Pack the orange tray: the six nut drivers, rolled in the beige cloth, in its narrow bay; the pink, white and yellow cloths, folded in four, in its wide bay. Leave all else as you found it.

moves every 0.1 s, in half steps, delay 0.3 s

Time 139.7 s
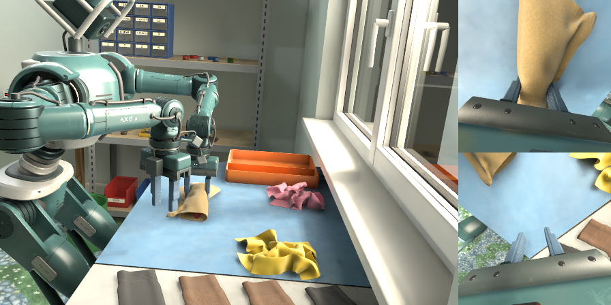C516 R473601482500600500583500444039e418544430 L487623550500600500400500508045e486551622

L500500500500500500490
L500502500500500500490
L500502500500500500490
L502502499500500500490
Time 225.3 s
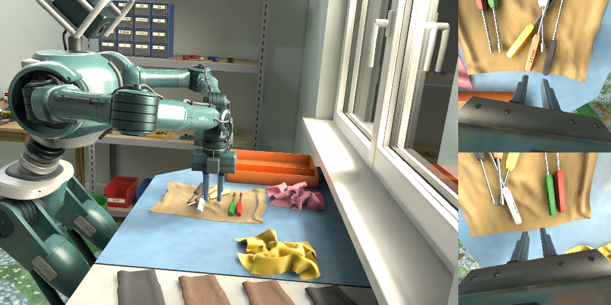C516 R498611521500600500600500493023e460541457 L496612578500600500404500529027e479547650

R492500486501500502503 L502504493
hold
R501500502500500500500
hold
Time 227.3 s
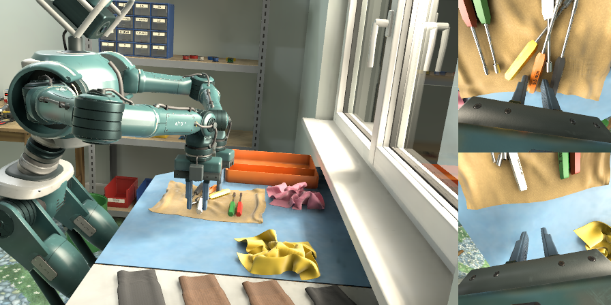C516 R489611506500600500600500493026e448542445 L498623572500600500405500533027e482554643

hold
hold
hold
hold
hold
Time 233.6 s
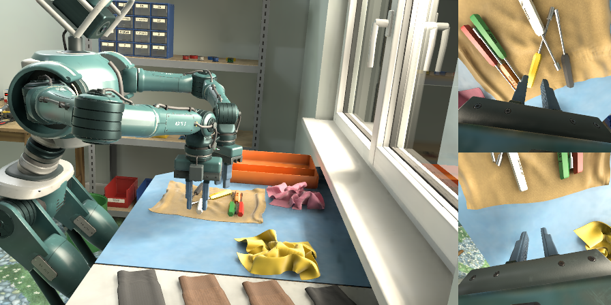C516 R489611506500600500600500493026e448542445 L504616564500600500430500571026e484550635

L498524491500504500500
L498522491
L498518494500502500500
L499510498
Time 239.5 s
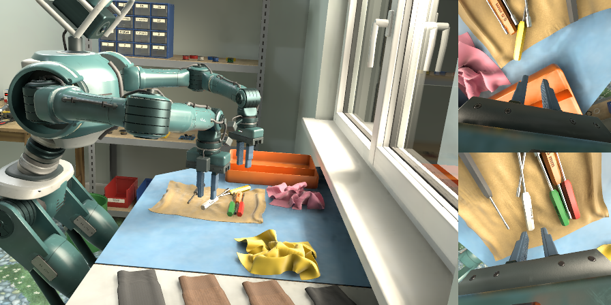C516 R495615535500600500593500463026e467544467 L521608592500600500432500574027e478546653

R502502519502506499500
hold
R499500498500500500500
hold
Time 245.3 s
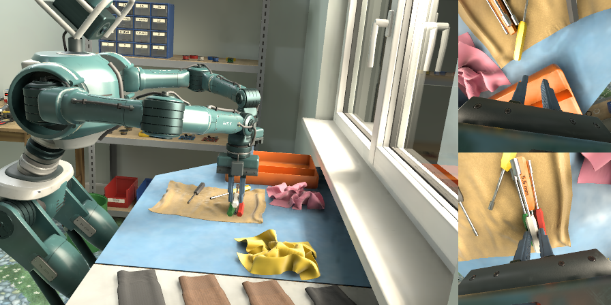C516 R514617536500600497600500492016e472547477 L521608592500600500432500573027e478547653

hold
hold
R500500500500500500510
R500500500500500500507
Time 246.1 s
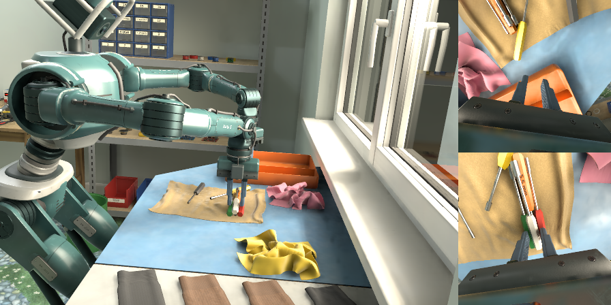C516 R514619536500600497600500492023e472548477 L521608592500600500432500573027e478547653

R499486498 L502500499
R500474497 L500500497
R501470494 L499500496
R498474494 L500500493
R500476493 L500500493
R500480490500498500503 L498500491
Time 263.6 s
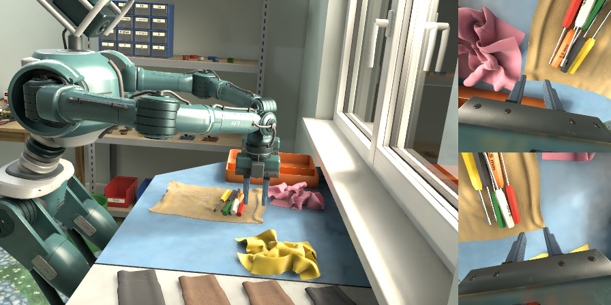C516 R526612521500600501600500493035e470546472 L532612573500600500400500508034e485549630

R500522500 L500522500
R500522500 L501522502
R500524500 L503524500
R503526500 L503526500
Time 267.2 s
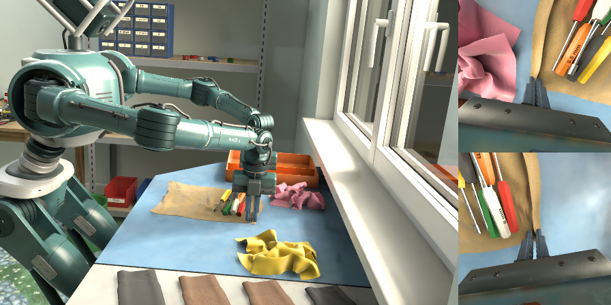C516 R525624521500600501600500493007e470552472 L531624573500600500400500508002e484555630

R497494500500500497500e498486494 L499494498500500497500
R496488501499500496500e496482491 L497488500501500494500
R496484501500500493500 L496484501500500493500
R496486501500500493500 L496486501500500493500
R496486501500500493500 L494486499500500493500
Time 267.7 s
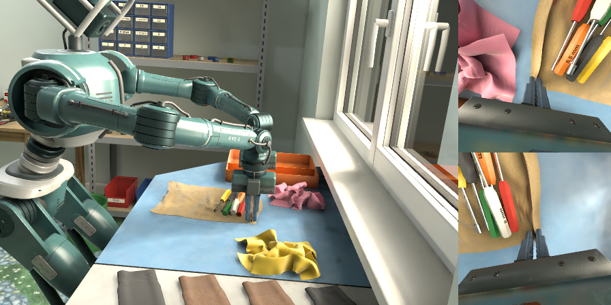C516 R525623521501600501600499493007e470551472 L531623573501600500400501508002e484555631

R496486501498500491500 L494486499498500491500
R492484499499500488500 L492486499499500488500
R487484500499500486500 L488486501499500486500e497482522
R486486501498500484500e486488475 L484484502501500484500
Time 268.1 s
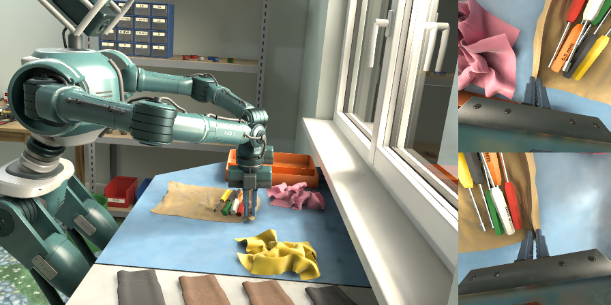C516 R524620522507600500600493493003e468548469 L529620573507600500401507508002e484553634

R483486501498500484500e486482478 L482484503501500484500
R481486502499500483500 L481488502499500483500
R480494500499500483500 L481494502498500481500
R483494501499500483500 L483492501498500481500
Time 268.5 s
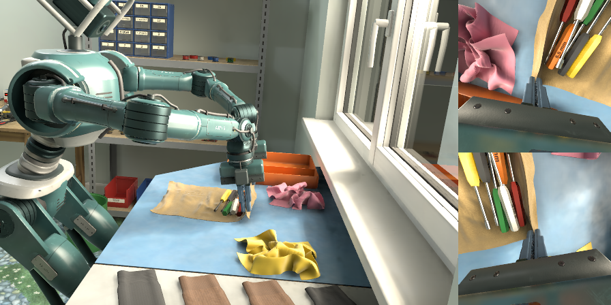C516 R521616522518598499598482493003e466546465 L526616574518598499402518508002e483549639

R481500502499500483500 L481500502499500483500
R483502501498500481500 L481502502498500481500
R482502499498500481500 L481502502498500481500
R482504499498500481500 L481502502498500481500
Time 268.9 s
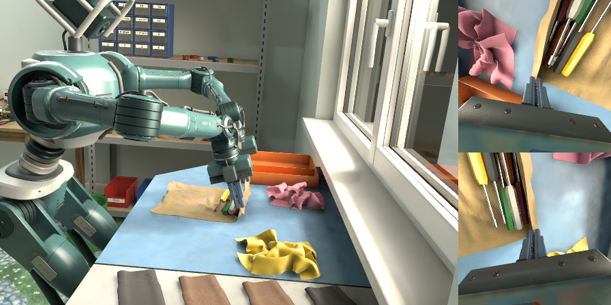C516 R517615522531595498595469493003e463544460 L522615574532595498405532507002e482548644

R483504498498500481500 L480504503498500481500
R483506498498502481500 L481506505500500480500
R482506496498502481500 L482508503501498482500
R488504497499500488500 L488506501500498490500
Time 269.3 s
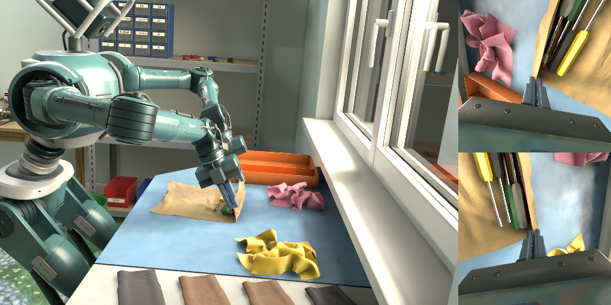C516 R513615522545589497589455494003e460545457 L518615574545589496411545507002e481548647

L496500501499500496500
hold
hold
R497502500499500498500 L498502501500500497500
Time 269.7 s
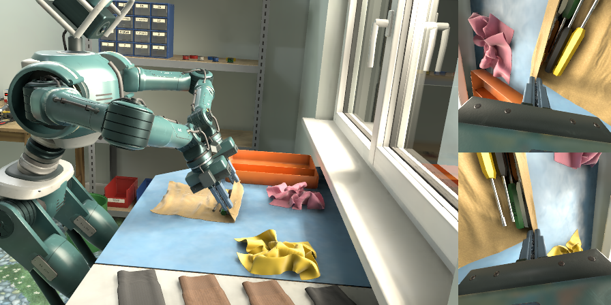C516 R510616522554584497584445494003e459547455 L515616574554584496416554506002e480550648

R494504499499500496500 L496504501501500494500
R490506497500500493500 L491506502500500493500
R489506496498500491500 L490506500501500492500
R492506496498502491500 L490506500501498492500
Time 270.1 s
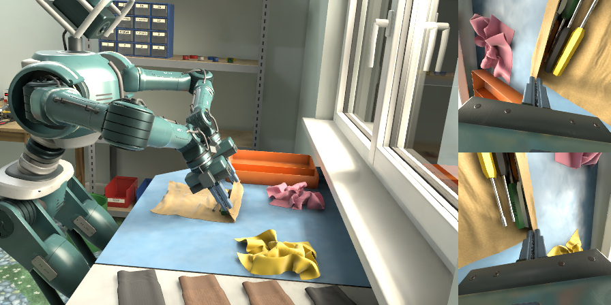C516 R509616522555583497583445494003e459547455 L514617574556583495417556506002e480550649

R493504498500502493500 L493506500500498493500
hold
R499502498
hold
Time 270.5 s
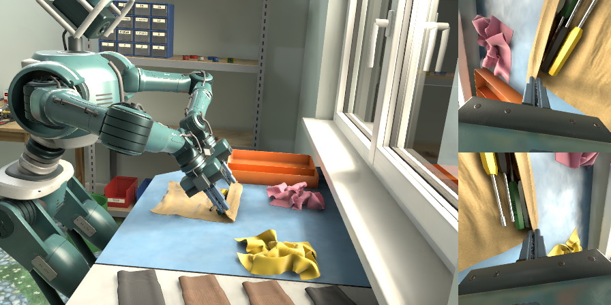C516 R508617522560580496580440494003e458549454 L513618574560580496420560506002e480552648

hold
R500500497500500500508 L501500502502500499510
L501500502502500499509
R500500500 L500500500500500500500
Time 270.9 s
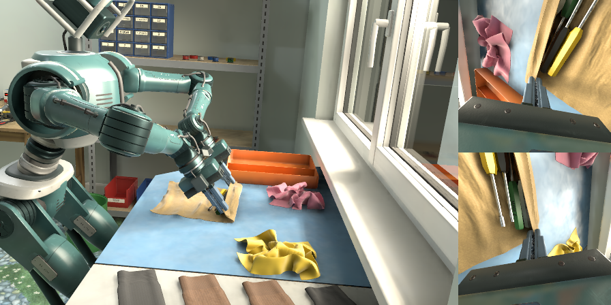C516 R507618522561579496579439494003e458550454 L512618574561579495421561506002e480552648

hold
hold
hold
hold
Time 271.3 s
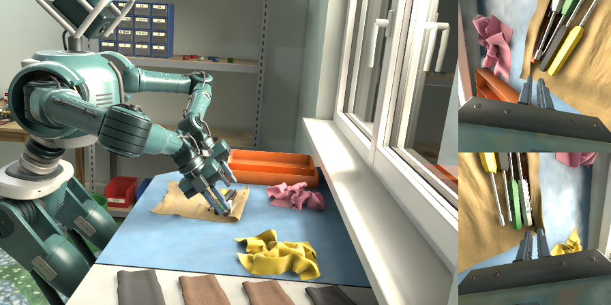C516 R507618521561579496579439494011e458550454 L512618575561579496421562506011e480552648

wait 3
R493504500498500501500 L493504500e502492499
R486508501500500503500 L486508501501500504500e502494499
R481510502499500506500e502498503 L483508501499500506500
R482508499500500507500e500492500 L481506502500500507500
R481506502500500507500 L481506502500500507500
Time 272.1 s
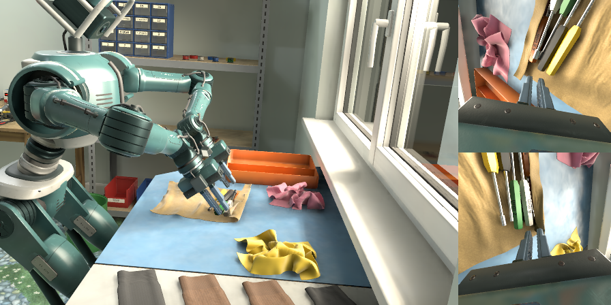C516 R506618522561579496579439494011e458550454 L511619575561579496421561506011e480552648

R480506500500500507500 L480504500500500507500
R478504501500500507500 L478504501500500507500
R478502501502500509500 L478502501502500509500
R480502503500500510500 L478502501500500510500
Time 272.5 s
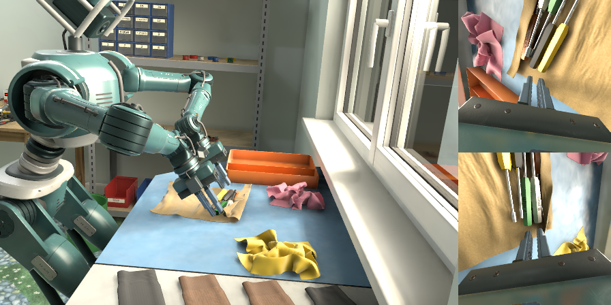C516 R502620522557582496582443494011e458549454 L507620575557582496418557506011e480552648

R478502501500500510503 L478500501500500510503
R476498501501500512500 L475498504501500512500
R474492502501500514504 L474492502501500514504
R472486503501500517500 L471486502501500517500
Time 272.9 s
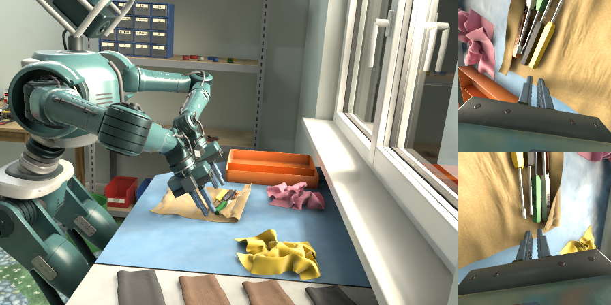C516 R498621522552585497585448494011e458549454 L503620575552585496415552506011e480552649

R471484502502500519504 L471484502502500519505
R470482500502500519500 L468484501502500519500
R468484501502500519504 L468484501502500519503
R468486504502500519500 L467486503502500519500
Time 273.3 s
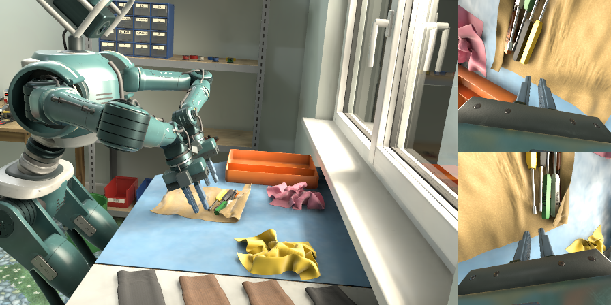C516 R492619523542591497590458494017e457547453 L497619576542590497410543507016e480550650

R465490504500500520500 L467490503502500519503
R464494505502500519500 L464496505502500519500
R460500507501500517505 L462500506501500517503
R457502510501500517500e506494508 L458502507501500517500
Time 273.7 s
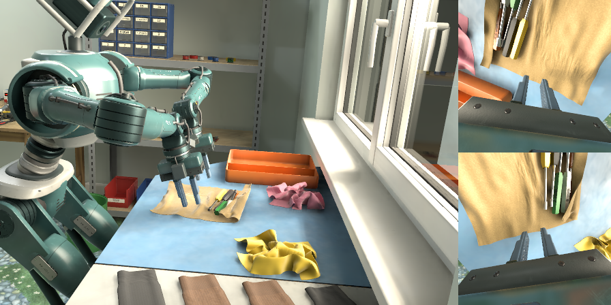C516 R485615523529596499595471493025e456545452 L490615576529596498405529507024e479548650

R457502513502500516500 L459502509501500517500e498496507
R455502514502500516500 L457502510502500516500e498500507
R454502515501500514505 L456502511502500516504e497502510
R452502516499500516500 L454504512499500516500
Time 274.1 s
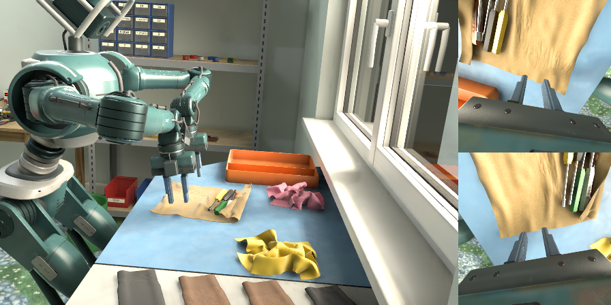C516 R475615525514599499599486493030e456544453 L480615578514599499401514507030e479549652

R454502515501500514500 L458502512501500514500
R472502509502500509500 L473502508502500509500
hold
hold
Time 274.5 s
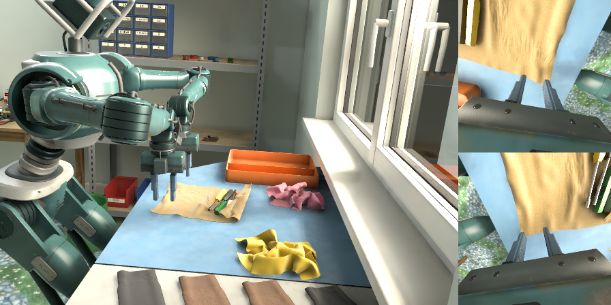C516 R465615529503600500600497493035e458544455 L470615581503600499400503507034e478549654

hold
L513488498
L526478495
L534474495
L538476494
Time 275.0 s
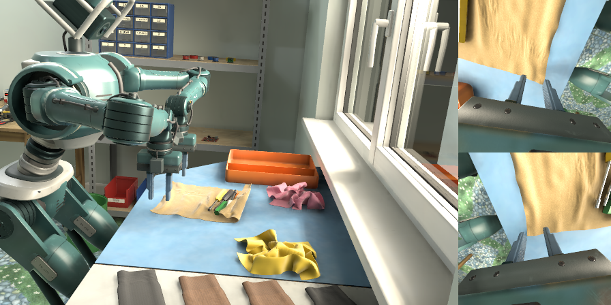C516 R463615529500600501600500493035e459545455 L468615581500600500400500507034e477549654

L541480494
L544486494
L550492492
L557496492500500500503
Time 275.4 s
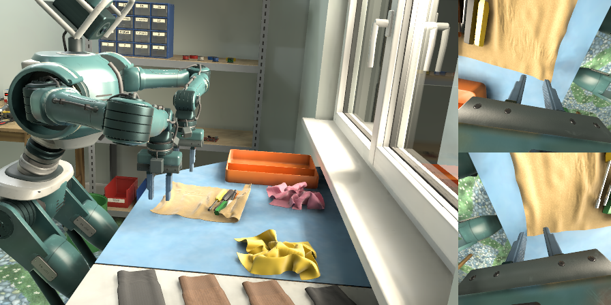C516 R463615529500600501600500493035e459545455 L475610580500600500400500507034e478547654

L563498490
L566498490500500500505e508494484
L568498491
L572498488
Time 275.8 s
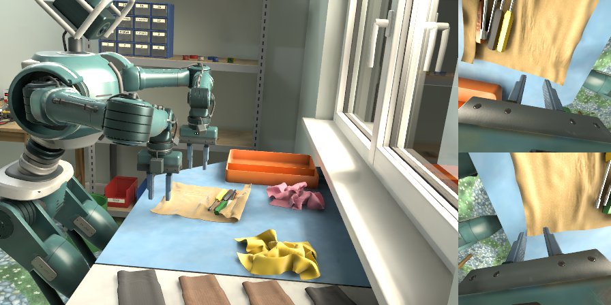C516 R463615529500600501600500492035e459545455 L486608578500600500400500507034e479546652

L575500486
L577498486499500498504
L583498487
L579498488500500500500
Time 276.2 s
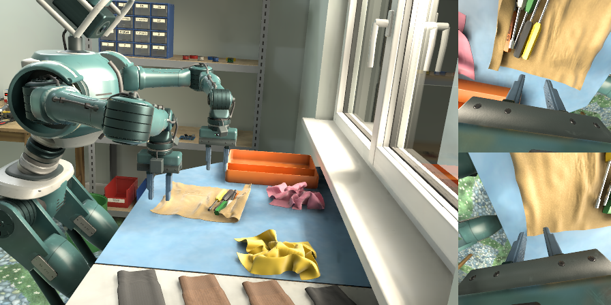C516 R463615529500600501600500493035e459545455 L499608576500600500400500508039e481546647

L548498491
L516500498
hold
hold
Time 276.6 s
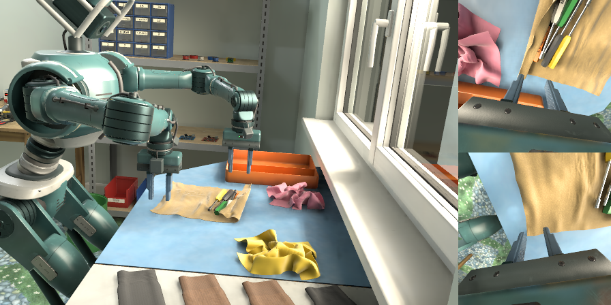C516 R463615529500600501600500492035e459545455 L519608573499600500400499508043e483547638

L502508499e498498501
L507518500500502500497e500502497
L510524500
L510528500500502500495
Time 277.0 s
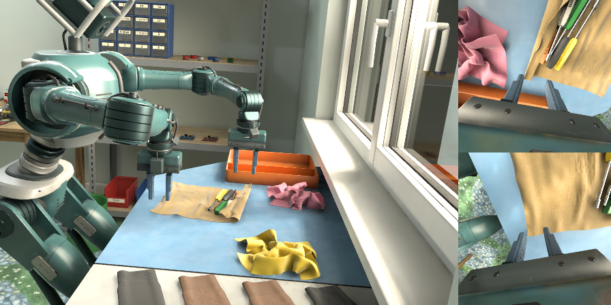C516 R463615529500600501600500493035e459545455 L521608573500600500400500508043e484547637

L508528501499504498500
L508528501499504498500
L511530502500502500500
L510528500500502500496
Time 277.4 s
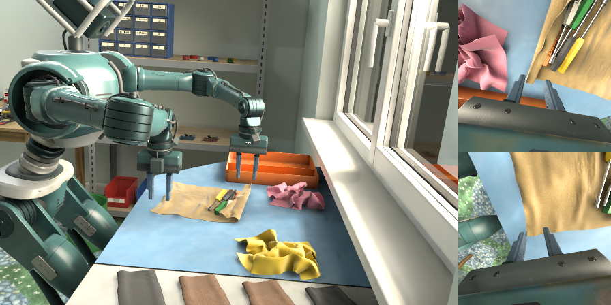C516 R463615529500600501600500493035e459545455 L523613572500600500400500509038e484549635

L508524501500504500500
L506520501
L504510499
hold
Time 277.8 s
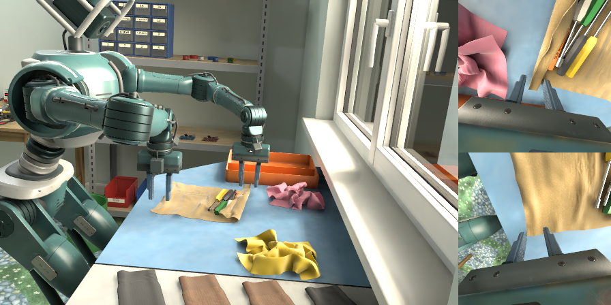C516 R463615529500600501600500492035e459545455 L525618573500600500401500511034e484552634

L500500500
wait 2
L497500500500500500493
L496500501500500500486
L496500501
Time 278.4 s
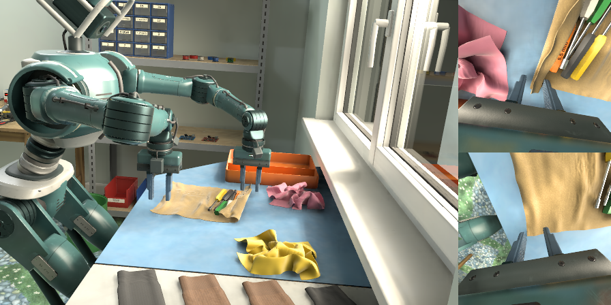C516 R463615529500600501600500493035e459545455 L526622573500600500401500513034e484554633

L496500501500500500491
L494500499
L494500499500500500494
L496500501500500500495
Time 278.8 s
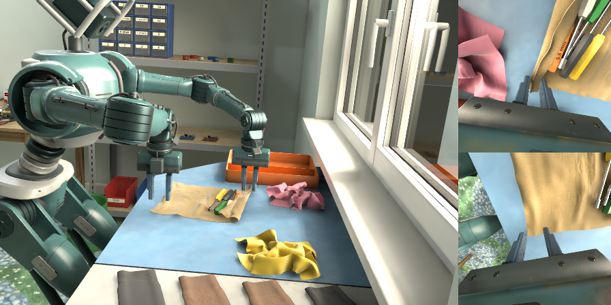C516 R463615529500600501600500493035e459545455 L525622573500600500401500513016e484554634

L494500502500500500495
L496500501
L497500500
hold
